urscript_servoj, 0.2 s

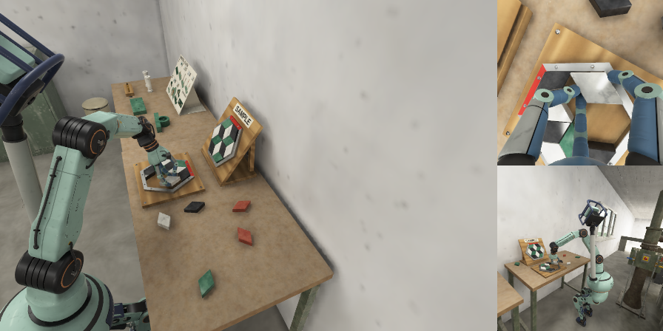R joints -57 25 92 -39 66 -103, 363 360 61, 33 -29 -90, -94 -3 -34, 33, tips 0 -8 145, 47 27 146, -8 6 146. Torso joints 151. Base. Camera 278 -595 871, 33 70 -63, 91 -41 3
servoj([-0.9911, 0.4330, 1.6117, -0.6855, 1.1533, -1.7940])
rq_move(196)
set_thumb([0.000, -0.008, 0.145])
set_index([0.047, 0.027, 0.146])
set_middle([-0.008, 0.006, 0.146])
set_torso([0.151])
set_base([0.000, 0.000, 0.0000])

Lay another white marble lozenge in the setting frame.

servoj([-0.9890, 0.4425, 1.6196, -0.6907, 1.1399, -1.7844])
rq_move(223)
set_thumb([0.000, -0.006, 0.144])
set_index([0.037, 0.021, 0.146])
set_middle([-0.003, 0.006, 0.144])
set_base([0.000, 0.000, -0.0001])
